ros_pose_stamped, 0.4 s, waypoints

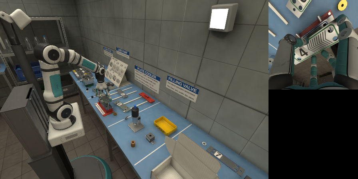R 388 214 136, 1 1 -100, -99 -13 -1, 49, tips 0 -33 146, 90 -29 145, 18 27 146, -18 27 146, -90 -29 145. Base. Camera 187 -791 786, 40 76 -51, 89 -46 0
pose: {position: {x: 0.3878, y: 0.2145, z: 0.1357}, orientation: {x: -0.752, y: 0.659, z: 0.001, w: 0.009}}
gripper: {position: 0.0494}
thumb: {thumb_x: 0.0000, thumb_y: -0.0329, thumb_z: 0.1458}
index: {index_x: 0.0900, index_y: -0.0295, index_z: 0.1449}
middle: {middle_x: 0.0181, middle_y: 0.0273, middle_z: 0.1457}
ring: {ring_x: -0.0175, ring_y: 0.0273, ring_z: 0.1458}
little: {little_x: -0.0895, little_y: -0.0288, little_z: 0.1454}
base: {forward: 0.0000, left: 0.0000, turn_left: 0.000}

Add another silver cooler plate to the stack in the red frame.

pose: {position: {x: 0.3877, y: 0.2144, z: 0.1209}, orientation: {x: -0.749, y: 0.662, z: -0.003, w: 0.008}}
gripper: {position: 0.0356}
thumb: {thumb_x: 0.0000, thumb_y: -0.0252, thumb_z: 0.1432}
index: {index_x: 0.0903, index_y: -0.0296, index_z: 0.1447}
middle: {middle_x: 0.0163, middle_y: 0.0220, middle_z: 0.1440}
ring: {ring_x: -0.0151, ring_y: 0.0211, ring_z: 0.1440}
little: {little_x: -0.0899, little_y: -0.0290, little_z: 0.1449}
base: {forward: -0.0002, left: 0.0005, turn_left: 0.000}
